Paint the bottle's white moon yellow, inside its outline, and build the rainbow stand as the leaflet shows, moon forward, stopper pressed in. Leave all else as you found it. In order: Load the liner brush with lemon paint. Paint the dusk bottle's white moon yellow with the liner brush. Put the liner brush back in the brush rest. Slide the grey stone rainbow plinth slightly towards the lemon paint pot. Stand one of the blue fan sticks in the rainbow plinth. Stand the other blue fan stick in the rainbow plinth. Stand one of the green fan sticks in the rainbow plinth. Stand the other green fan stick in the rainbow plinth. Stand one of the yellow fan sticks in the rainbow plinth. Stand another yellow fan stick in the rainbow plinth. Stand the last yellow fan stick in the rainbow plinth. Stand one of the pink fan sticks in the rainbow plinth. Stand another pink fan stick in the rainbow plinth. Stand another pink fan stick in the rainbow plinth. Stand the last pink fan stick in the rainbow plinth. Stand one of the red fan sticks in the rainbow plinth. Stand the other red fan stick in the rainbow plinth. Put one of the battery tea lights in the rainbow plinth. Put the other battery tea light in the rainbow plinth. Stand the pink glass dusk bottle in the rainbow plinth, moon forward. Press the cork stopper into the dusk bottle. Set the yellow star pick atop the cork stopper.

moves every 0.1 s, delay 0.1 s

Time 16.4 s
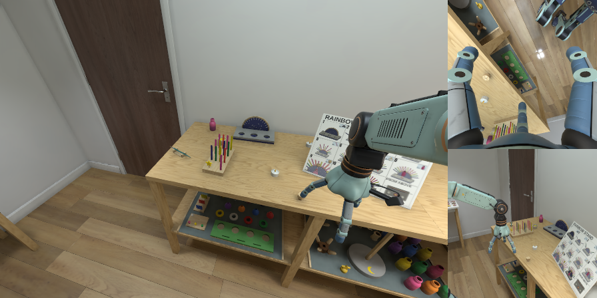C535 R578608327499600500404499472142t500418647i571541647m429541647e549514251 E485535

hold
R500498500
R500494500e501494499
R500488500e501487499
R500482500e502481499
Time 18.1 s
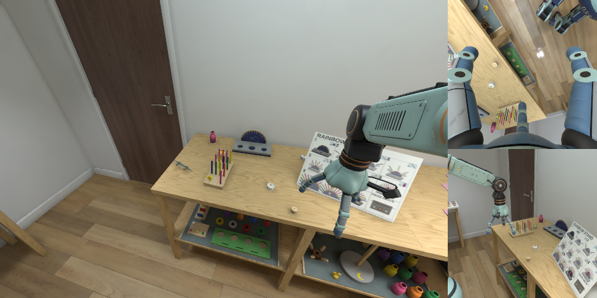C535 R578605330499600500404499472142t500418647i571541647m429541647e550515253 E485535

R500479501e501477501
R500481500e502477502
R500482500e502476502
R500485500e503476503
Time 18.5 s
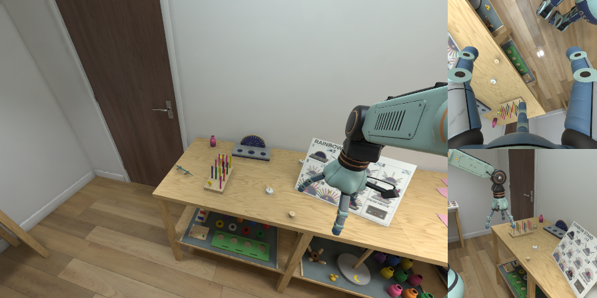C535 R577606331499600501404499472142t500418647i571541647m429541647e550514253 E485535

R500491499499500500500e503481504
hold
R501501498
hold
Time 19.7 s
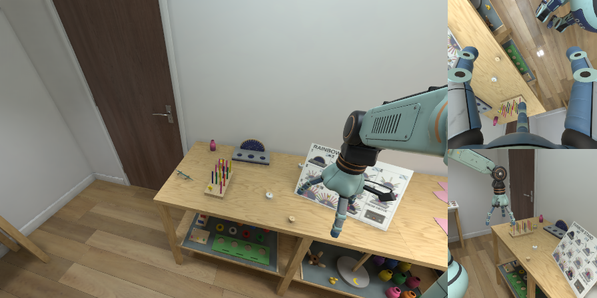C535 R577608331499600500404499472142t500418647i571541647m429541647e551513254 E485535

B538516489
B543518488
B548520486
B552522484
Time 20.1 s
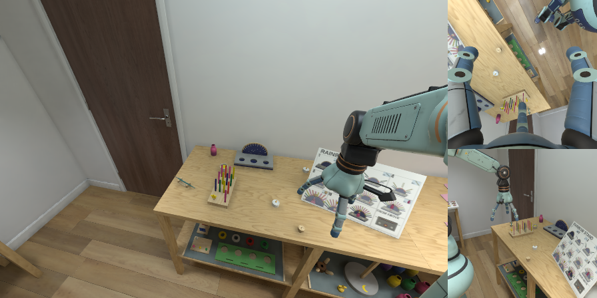C535 R577608331499600500404499472142t500418647i571541647m429541647e552513253 E485535

B558524482
B561525482
B564526481
B565526481
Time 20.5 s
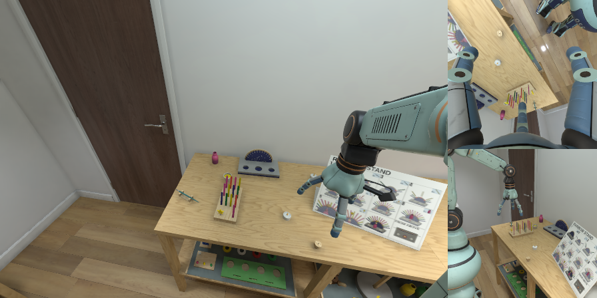C535 R577608331499600500404499472142t500418647i571541647m429541647e553513252 E485535

B566527481
B566527480
B566527480
B564526481
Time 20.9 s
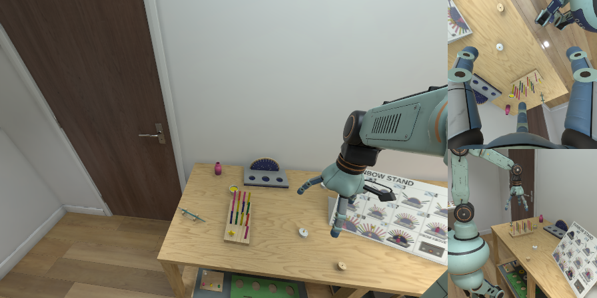C535 R577608331499600500404499472142t500418647i571541647m429541647e553513252 E485535

B561525482
B558524483
B553522484
B549520485
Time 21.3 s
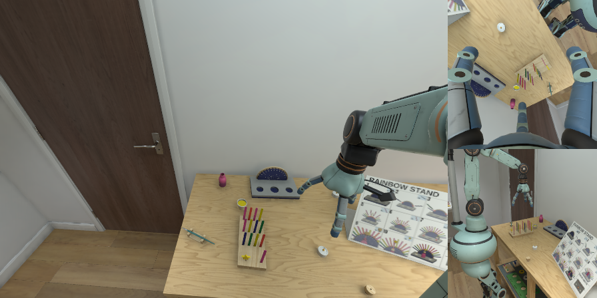C535 R577609330499600500404499472142t500418647i571541647m429541647e553513252 E485535

R501499499 B544518487
B539517489
B532514491
B525510492
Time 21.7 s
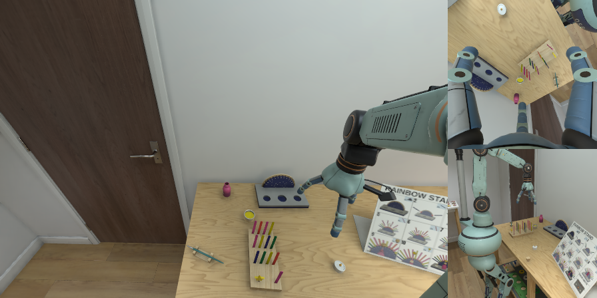C535 R577608330499600500404499472142t500418647i571541647m429541647e552513252 E485535

R502500498500500500500 B518507494
B510505497
hold
R500499498
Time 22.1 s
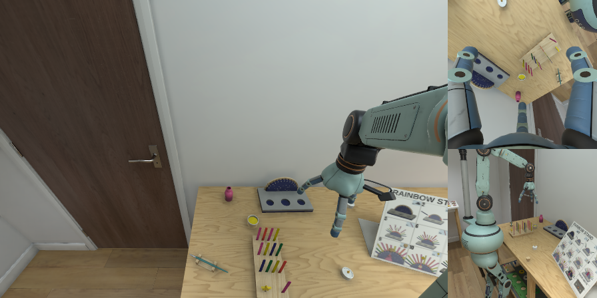C535 R577609330499600500404499472142t500418647i571541647m429541647e551513254 E485535

hold
hold
hold
hold
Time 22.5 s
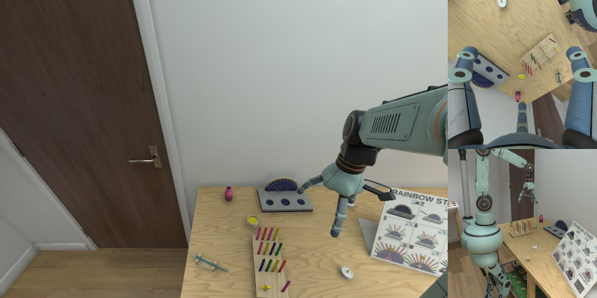C535 R577608331499600500404499472142t500418647i571541647m429541647e550513255 E485535

hold
hold
hold
R493505509500509500500t500502500i498499500m502499500
R485511518500518500500t500512500i490494500m510494500
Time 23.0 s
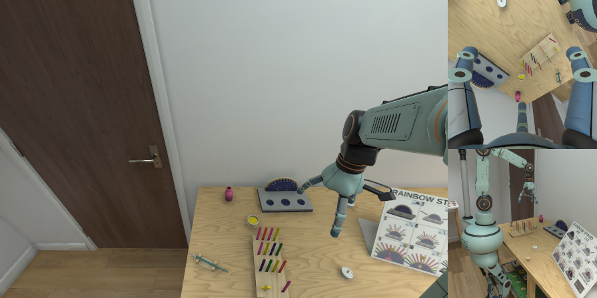C535 R577609331499600500403499474142t500418647i571541647m429541647e551513255 E485535

R479517525500525500500i490494500m510494500
R475519528500529500500t500510499i491495499m509495499
R474519530501531500500t500507499i491495499m509495499
R473519531501532501500t500505500i490495500m510495500
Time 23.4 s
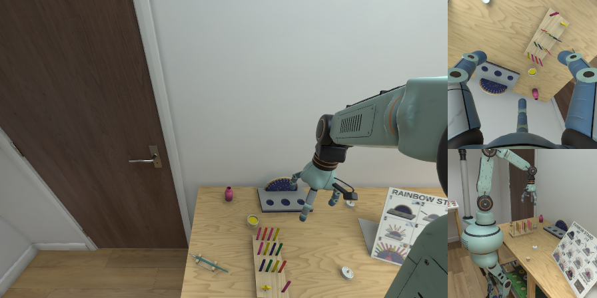C535 R567616342500600499401500512120t500432646i559534647m441534647e552514264 E485535

R473519531501532501500t500505500i489494500m511494500
R474520531501532501500t500506500i489494500m511494500
R474520531501531501500t500508500i490494500m510494500
R474519531501531500500t500509500i490494500m510494500
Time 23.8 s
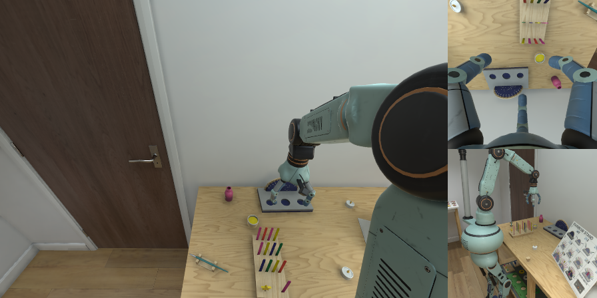C535 R556624355500600499418500557095t500439646i546527646m454527647e552518278 E485535

R473520531500532500500t500509500i490494500m510494500
R473520530501532501500t500509500i490494500m510494500
R474520531501532501500t500508500i490494500m510494500
R474519531501532501500t500512500i490494500m510494500
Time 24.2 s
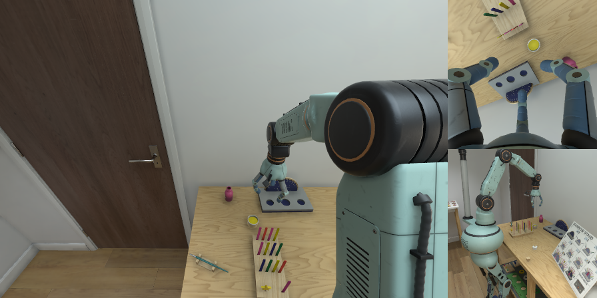C535 R544633368500600499453501588070t500451646i534520647m466520647e549524292 E485535

R474519530501531500500t500512500i490494500m510494500
R474519530501531500500t500512500i496497500m504497500
R474520531501532501500t500512500i496498500m504498500
R475519531501531501500t500502500i496498499m504498499
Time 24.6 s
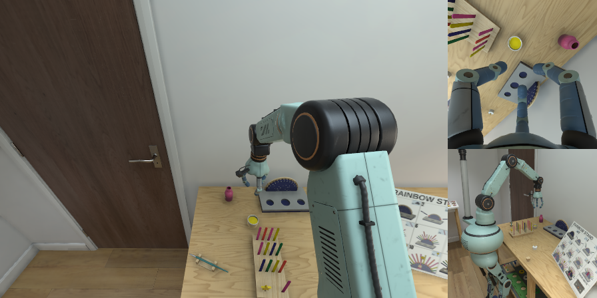C535 R533641381500600499498501600045t500465647i525514647m475514647e544534305 E485535

R475519530501531500500t500508497i485492494m515492494
R474520530501532500500t500503499i497498499m503498499
R473520531501532501500t500511497i491495496m509495496
R474520531501532501500t500501502i507504503m493504503
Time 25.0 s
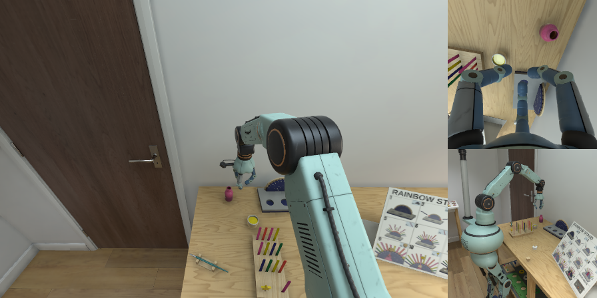C535 R521650394500600499544501590028t500473645i516510644m484510644e538546317 E485535

R474519531501531500500t500500501i501501501m499501501
R475518530501530500500t500497502i508504503m492504503
R479516524501525500500
R485512517501518501500
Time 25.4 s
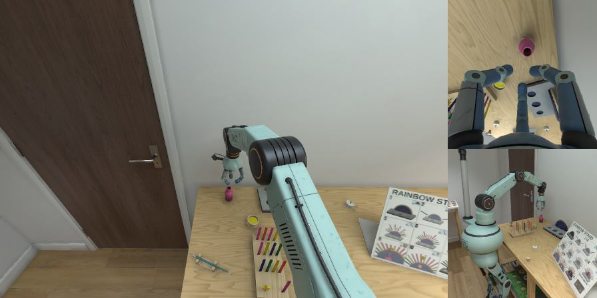C535 R511657405500600499575500566031t500474646i519511645m481511645e532563327 E485535

R493506509501510501500
hold
R500499501501500500500
hold
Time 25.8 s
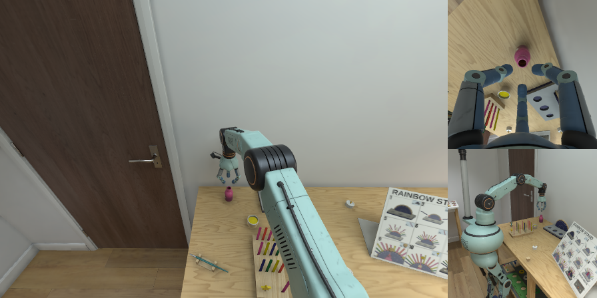C535 R507661410500600499586500551037t500473647i523513646m477513646e529571330 E485535

R500500499500498500500t500505500i496498500m504498500
R498501494500491500500
R496502488500483500500t500505500i496498500m504498500
R493503482500476500500t500505500i496498500m504498500
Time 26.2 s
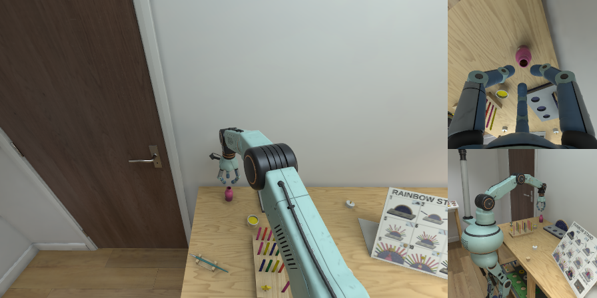C535 R507661408500600500581500559030t500478647i520511647m480511647e529570330 E485535

R492503478500471500500t500504500i496498500m504498500
R492502477500469500500t500505498i493496497m507496497
R492502478500469500500t500501500i498499500m502499500
R491501478500468500500t500505498i494497497m506497497
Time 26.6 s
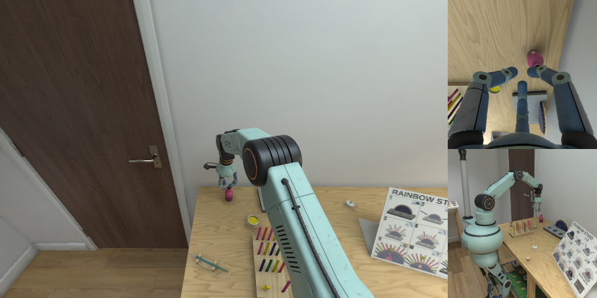C535 R504662399500600500549500587017t500483646i514508645m486508645e528562325 E485535

R491500479499469500500t500498501i502501501m498501501
R492500479499470499500t500499501i502501501m498501501
R492501479500470500500
R491500479500469500500
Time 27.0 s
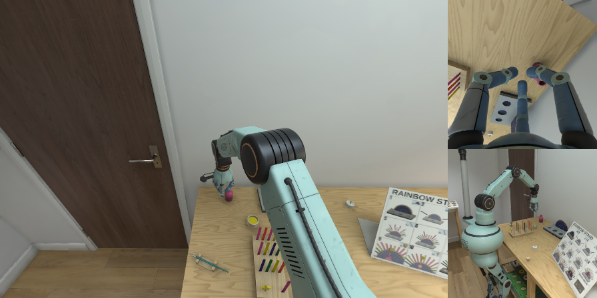C535 R500662390500600500504500600018t500483646i515509646m485509646e526555320 E485535

R492500479499469500500
R491500479499469500500
R491500478500469500500
R491500479500469500500
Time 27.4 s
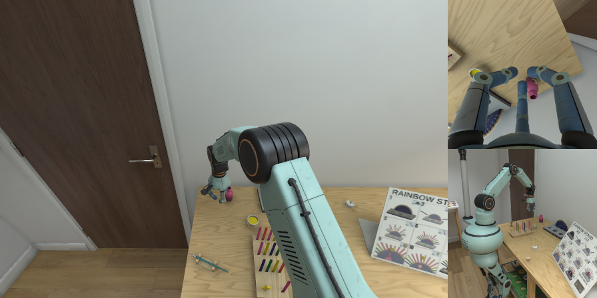C535 R497662382500600500464500593019t500483647i515509646m485509646e525550316 E485535

R491500479499469499500
R491501478499469499500
R492502477500469500500
R492502477500469500500
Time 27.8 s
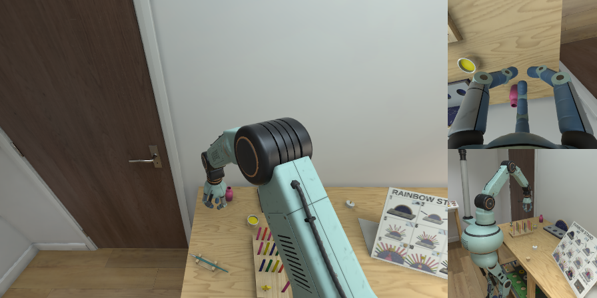C535 R493663371500600500422500563019t500483647i515509646m485509646e523545311 E485535

R492503478500469500500
R492504477499468500500
R493505477499469500500
R493507476500469500500
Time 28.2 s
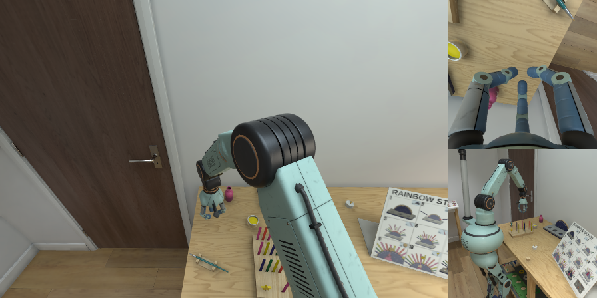C535 R490664363500600500403500526019t500483647i515509646m485509646e521542307 E485535

R493508476500468500500
R494509476500469500500
R494510475500469500500
R495512474500469499500
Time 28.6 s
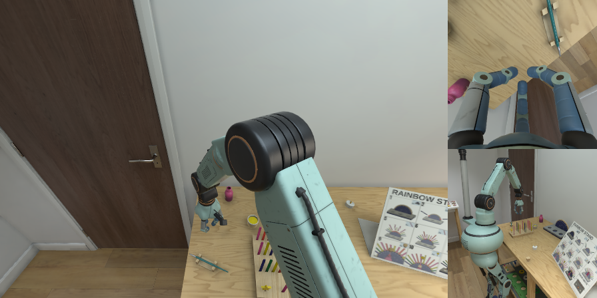C535 R487668351500600500403500474019t500483647i515509646m485509646e519539303 E485535

R495514473500469499500
R495516473499469500500
R496517473499469500500
R497519472500469500500
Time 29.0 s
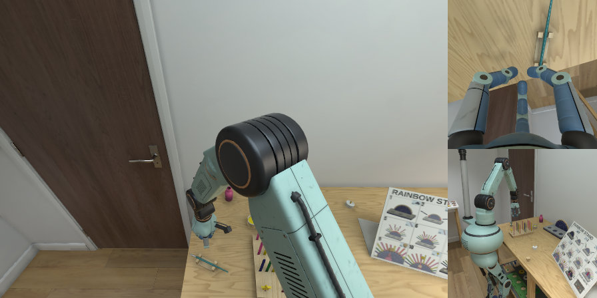C535 R485674339500600500426500433019t500483647i515509646m485509646e516539301 E485535

R497521472500470500500
R498519476500476500500
R499513483500483500500
R499507491500490500500
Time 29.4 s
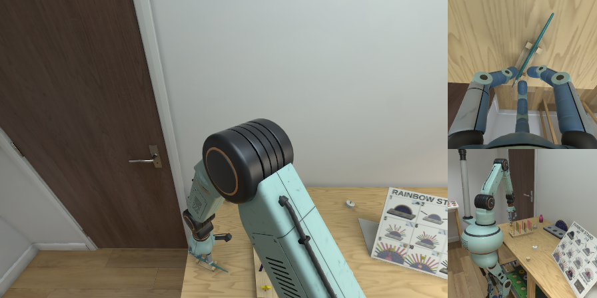C535 R484682328500600500458500409019t500483647i515509646m485509646e511541300 E485535

hold
hold
R501500500
R501501500
R502509500500501500500
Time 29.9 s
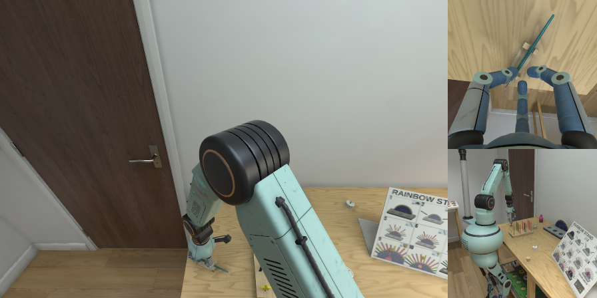C535 R484683327500600500463500407019t500483647i515509646m485509646e510542300 E485535

R503517500500502500500
R503520500
R502517500
R500510500
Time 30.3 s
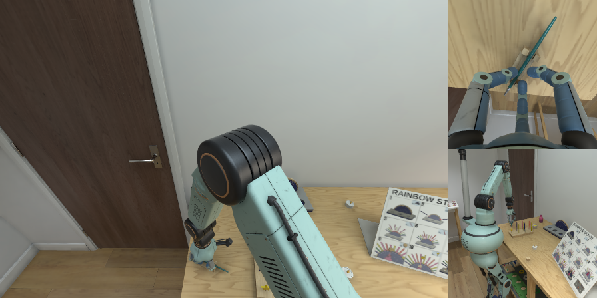C535 R485688327501600500462500408019t500483647i515509646m485509646e508546303 E485535

hold
hold
Rt500505500i496498500m504498500
hold
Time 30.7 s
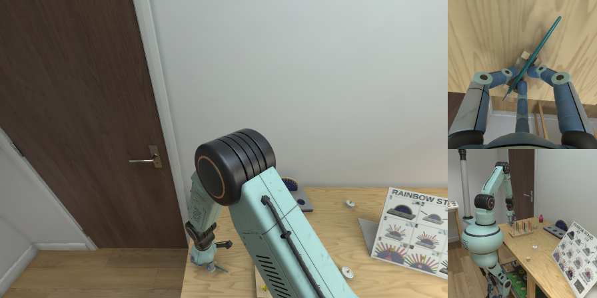C535 R485692327500600500462500408019t500483647i515509646m485509646e507548304 E485535

Rt500505500i496498500m504498500
Rt500501500i496498500m504497500
Ri501500500m504497500
Rt500500499m504497500
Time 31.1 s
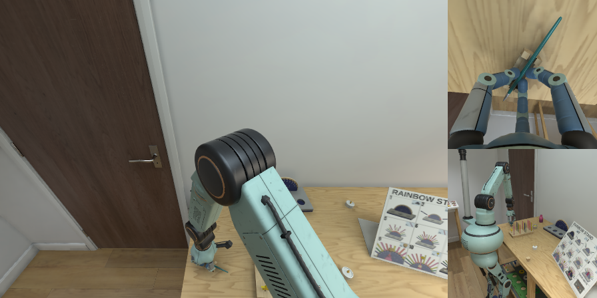C535 R485692327500600500462500408011t500486647i511507647m489507647e507548304 E485535

Rt500504498i497497498m502498498
Rt500508496i492495496m505496496
Rt500510496i490493495m507495495
hold
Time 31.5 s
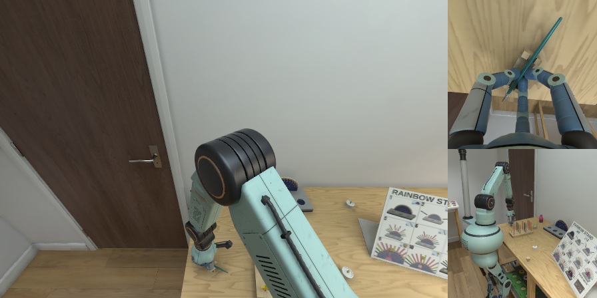C535 R485692327500600500462500408006t500487646i508506645m492506646e507548304 E485535

Rt500509496i497495498m505494497
Rm504494497
Ri498494498m504493497
R500499500
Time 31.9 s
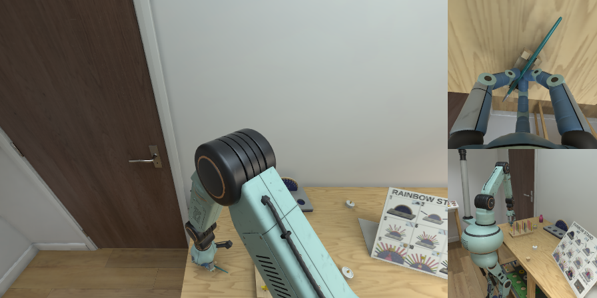C535 R485692327500600500462500408005t500488647i507506645m493506645e507548304 E485535

R500493500
R500487500i494495496m506495496
R500485500
R500487500
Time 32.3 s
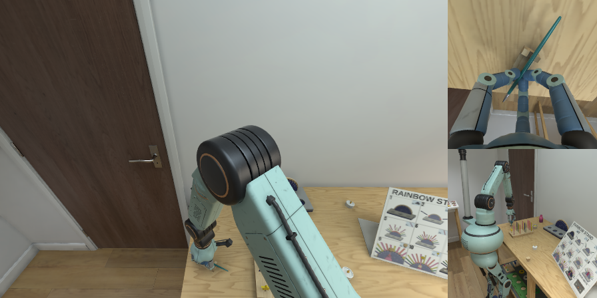C535 R485688327500600500462500408005t500488647i507506645m493506645e508545303 E485535

R500492500
R500498500499500500500
hold
hold
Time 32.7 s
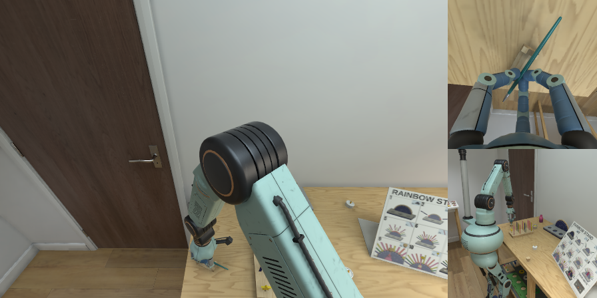C535 R485685327500600500462500408004t500488647i507506645m494506645e510543301 E485535

R506494506497508502500
R513488513494516503500
R520485518491521504500
R523483521488525504500
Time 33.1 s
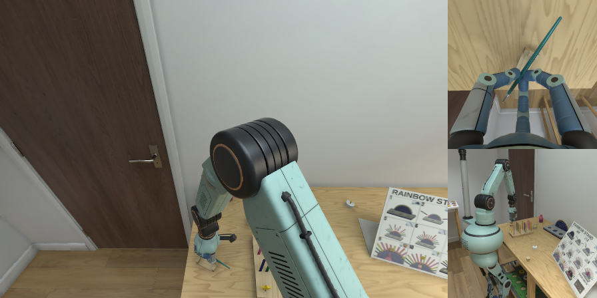C535 R488682330497600494448493415004t500488647i507506645m494506645e513542302 E485535

R524483522486527503500
R525484521486528501500
R526486520485527500500
R526487519485526499500
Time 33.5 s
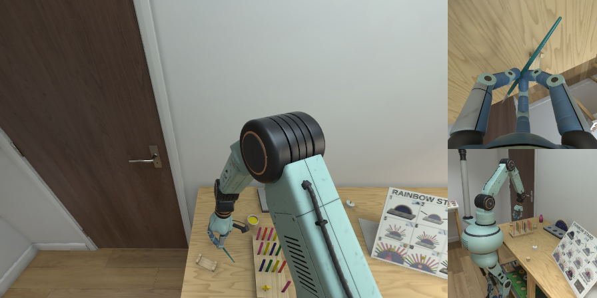C535 R498675339488597478420477445004t500488647i507506645m494506645e525541308 E485535

R527489519484526498500
R527491518484525497500
R527493519483525496500
R527495519482525495500
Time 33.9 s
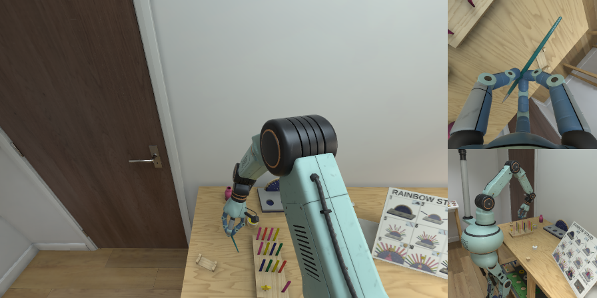C535 R509670347479590462405472486004t500488647i507506645m494506645e534545315 E485535

R527497518482524494500
R526498517482522493500
R526500518481522492500
R525502517481521492500
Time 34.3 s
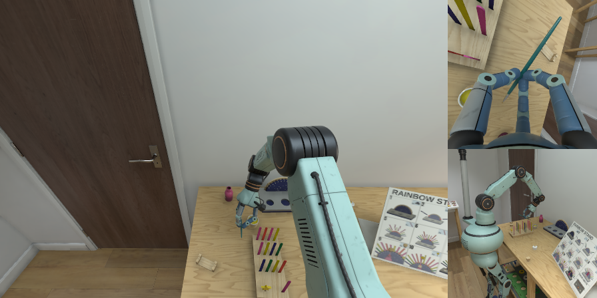C535 R521668354471580447405483526004t500488647i507506645m494506645e543555324 E485535

R521502514484516493500
R515502510488511495500
R507502505494506497500
hold
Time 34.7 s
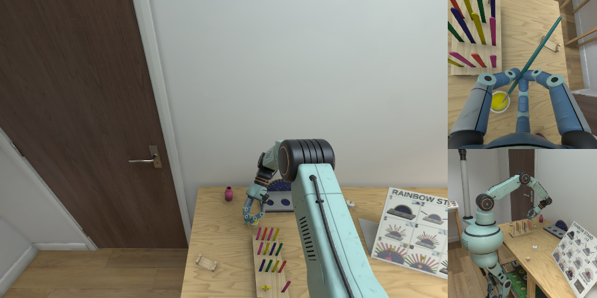C535 R528668359466571438412499548004t500488647i507506645m494506645e550567331 E485535

hold
hold
R501506501
R501512503
R501514503
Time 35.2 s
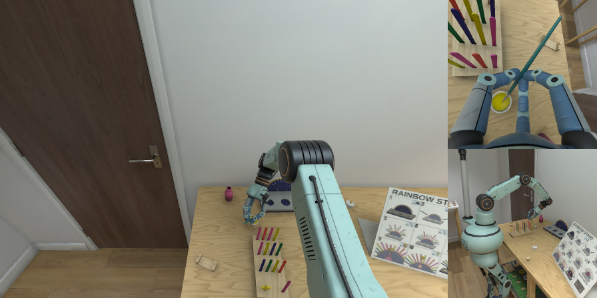C535 R529669360466571438413500549004t500488647i507506645m494506645e550568332 E485535

R501514503
R502513503
R502512502
R501507502
